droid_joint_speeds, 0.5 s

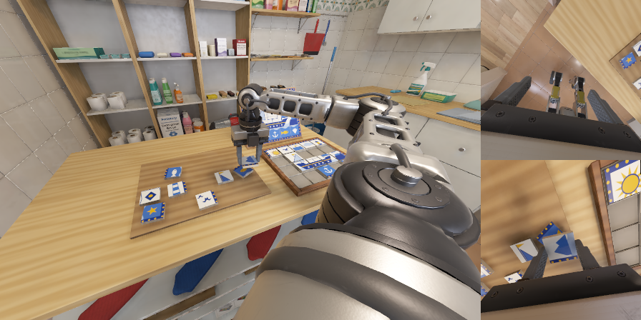R joints 88 89 -84 108 -89 94 58, 353 -444 67, 0 0 -100, -62 -78 0, 54. L joints 128 39 -99 104 -57 98 -115, 377 145 246, 0 0 -100, 0 -100 0, 110. Torso joints 380. Base. Head -52 36. Camera 94 -69 390, 50 -64 -58, -78 -62 0

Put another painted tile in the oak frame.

[0.15, 0.58, -0.16, 0.11, -0.01, -0.01, 1.34, 0.59, -0.01, 0.00, 0.01, 0.00, 0.00, 0.01, 0.00, 0.00, -0.001, 0.000, 0.000, 0.000, 0.00, 0.00]
